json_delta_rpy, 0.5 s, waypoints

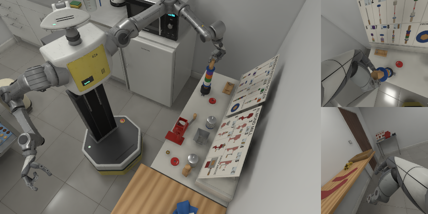R 308 -527 946, 85 17 -49, 24 -97 7, 48, tips 11 7 134, 16 95 136, 7 47 80, -11 44 71. L 484 646 1098, -19 -37 -91, -39 -82 42, 14, tips 15 -29 134, 17 -70 135, 7 -47 73, -11 -44 65. Base. Camera 983 -332 2064, -41 41 -81, 71 70 -1

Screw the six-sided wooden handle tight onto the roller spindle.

{"right": {"position": {"x": 0.0, "y": -0.1, "z": -0.1}, "rotation": {"roll": 0.1, "pitch": 0.0, "yaw": 0.0}, "thumb": {"thumb_x": 0.1, "thumb_y": -0.2, "thumb_z": 0.1}, "index": {"index_x": 0.2, "index_y": 0.0, "index_z": 0.0}, "middle": {"middle_x": 0.0, "middle_y": 0.0, "middle_z": 0.1}, "ring": {"ring_x": 0.0, "ring_y": -0.1, "ring_z": -0.2}}, "left": {"position": {"x": 1.7, "y": -3.6, "z": -0.5}, "rotation": {"roll": -0.7, "pitch": -0.6, "yaw": -65.1}, "grip": 0.00, "thumb": {"thumb_x": 1.2, "thumb_y": -18.9, "thumb_z": -5.2}, "index": {"index_x": 2.3, "index_y": 18.9, "index_z": -5.8}, "middle": {"middle_x": 0.0, "middle_y": -0.5, "middle_z": -4.0}, "ring": {"ring_x": 0.0, "ring_y": -2.6, "ring_z": -4.4}}, "base": {"forward": -0.1, "left": -0.1, "turn_left": 0.0}}
